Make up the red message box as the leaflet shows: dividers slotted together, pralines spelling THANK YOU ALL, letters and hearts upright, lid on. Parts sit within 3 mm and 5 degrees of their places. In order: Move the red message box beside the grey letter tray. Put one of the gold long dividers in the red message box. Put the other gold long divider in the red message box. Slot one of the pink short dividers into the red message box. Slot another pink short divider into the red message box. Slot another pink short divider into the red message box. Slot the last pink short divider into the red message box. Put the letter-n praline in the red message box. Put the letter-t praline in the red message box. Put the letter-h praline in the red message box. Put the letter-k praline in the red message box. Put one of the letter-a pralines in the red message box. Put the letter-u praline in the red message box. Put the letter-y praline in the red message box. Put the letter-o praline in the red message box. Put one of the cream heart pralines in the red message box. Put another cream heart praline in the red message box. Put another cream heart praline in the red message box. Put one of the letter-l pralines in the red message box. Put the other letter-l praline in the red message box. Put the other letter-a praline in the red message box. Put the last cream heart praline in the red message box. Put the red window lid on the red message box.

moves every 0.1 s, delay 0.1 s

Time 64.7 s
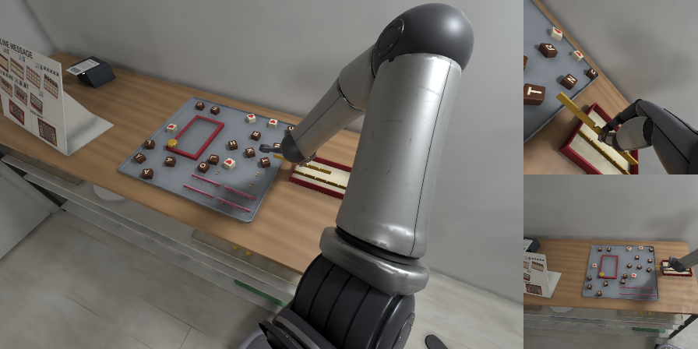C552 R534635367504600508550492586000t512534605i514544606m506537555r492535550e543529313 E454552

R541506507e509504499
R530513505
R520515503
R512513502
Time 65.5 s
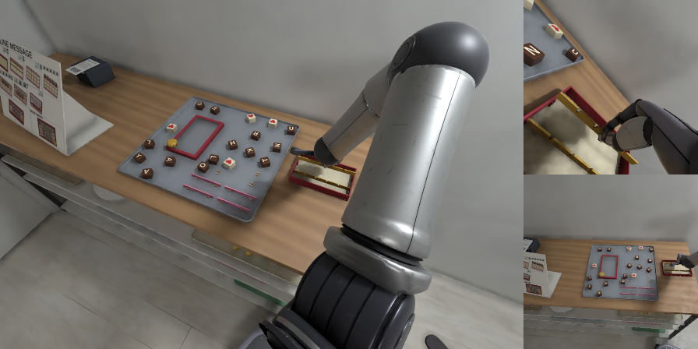C552 R551641370504600508550491586000t512534605i514544606m506537555r492535550e550533313 E454552

hold
hold
hold
Rr500499499
hold
hold
Rr500499499
hold
Rr500499500
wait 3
R499499500501501500500
R499499500502503501500
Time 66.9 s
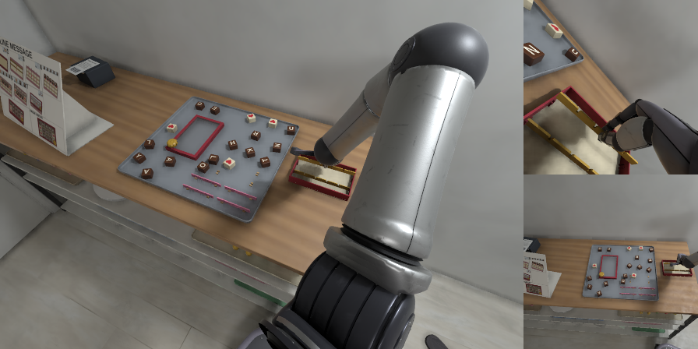C552 R551641371504600508550491586000t512534605i514544606m506537555r492533548e550533313 E454552

R499500500
R499501499
R499502499
R500503499
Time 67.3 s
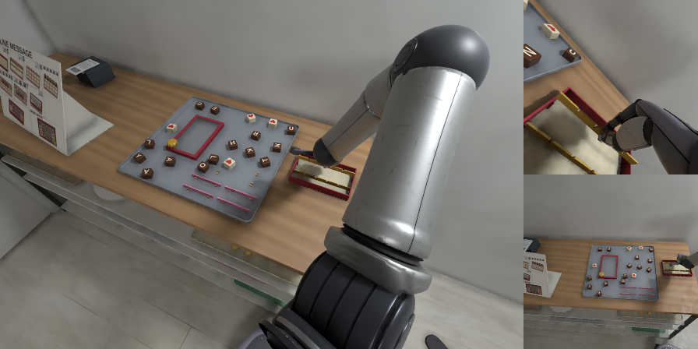C552 R551641371504600509552490585000t512534605i514544606m506537555r492533548e551534313 E454552

R500503499
R501503499
R500503499
R500504499
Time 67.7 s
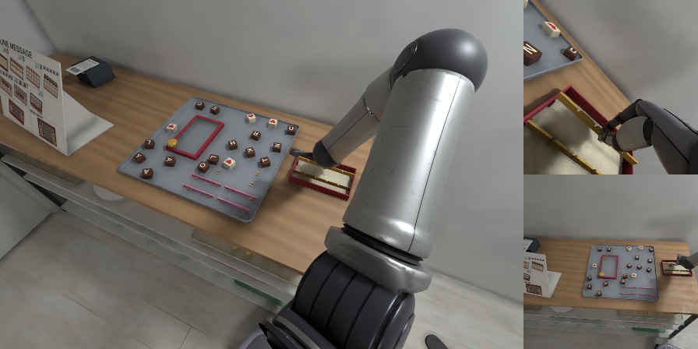C552 R551643371504600509552490585000t512534605i514544606m506537555r492533548e552535314 E454552

R499503499500500499500
R499503499500500498500
hold
hold
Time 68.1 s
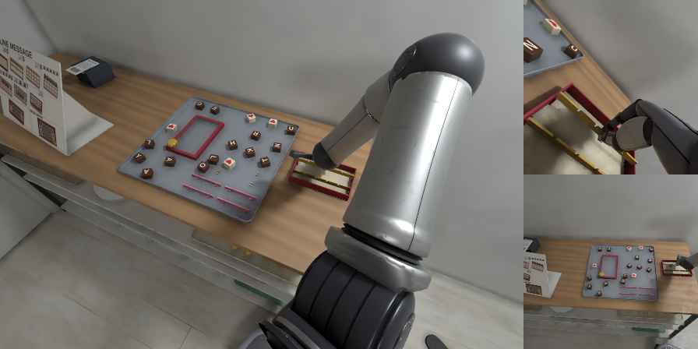C552 R552644371505599509552490585000t512534605i514544606m506537555r492533548e552537314 E454552

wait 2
R499499500
hold
R499500500
R500501500
R500502499
R500502499
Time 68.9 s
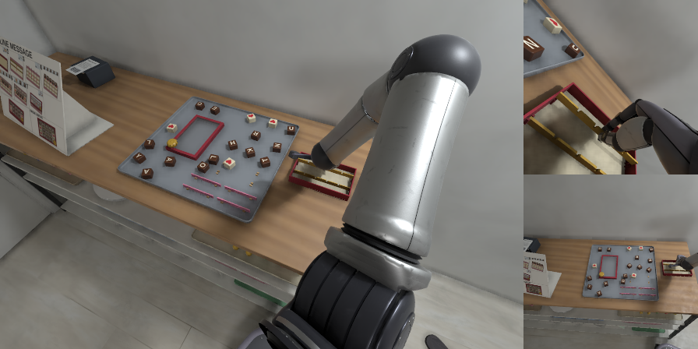C552 R551645371505599509552489585000t512534605i514544606m506537555r492533548e552537315 E454552

R499503499
R499504500
R499504500
R500504500
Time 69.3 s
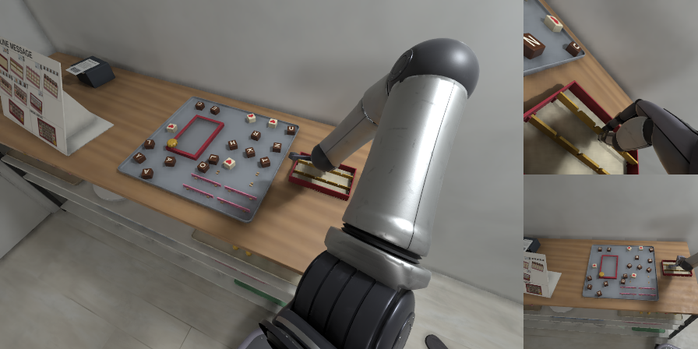C552 R551646371505599509552490585000t512534605i514544606m506537555r492533548e553538315 E454552

R500504499
R500505499
R499505499
hold
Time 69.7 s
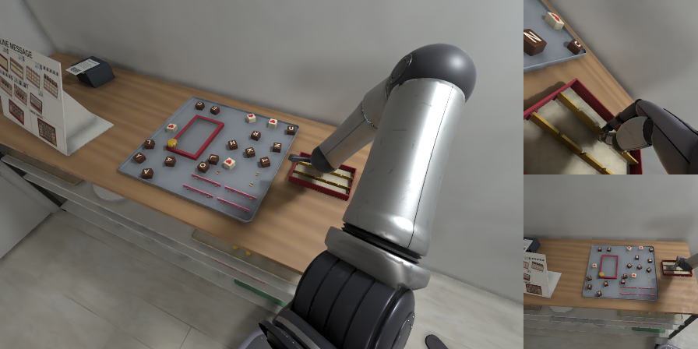C552 R552648371505599509552489585000t512534605i514544606m506537555r492533548e553540316 E454552

R499501499
hold
hold
hold
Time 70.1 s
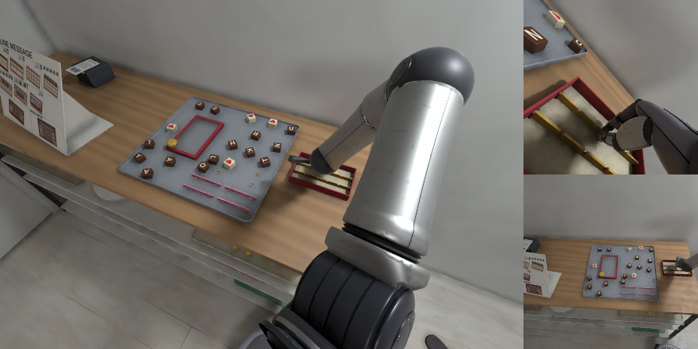C552 R552649371505599509552489585000t512534605i514544606m506537555r492533548e554541316 E454552

hold
Rt501504499i501496499
Rt500499500i500499500
Rt500498500i500501500
R500498500t500497500i500502500
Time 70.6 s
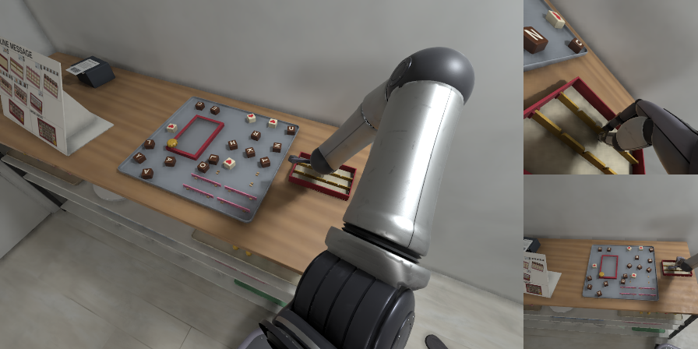C552 R552649371505599509552489585000t512533605i514545606m506537555r492533548e554541316 E454552

R500494500t500496500i499504500
R499488499t500495499i499508499m500500502r500500502
R498478499i499509499m500500504r500500504
R495472498t500498500i499505499m500500505r500500504
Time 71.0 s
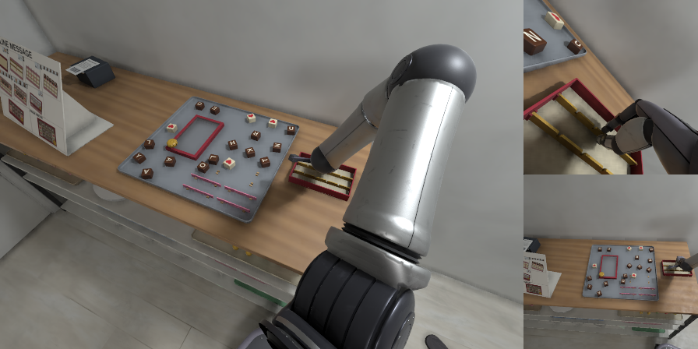C552 R551646371505599509552490585001t512528604i513548606m506537556r492533550e552538315 E454552

R488473496i500502500m500500504r500501504
R479481492499500500500r500501503
R464489488m500500502e481489500
R452495484499499500500e478493504
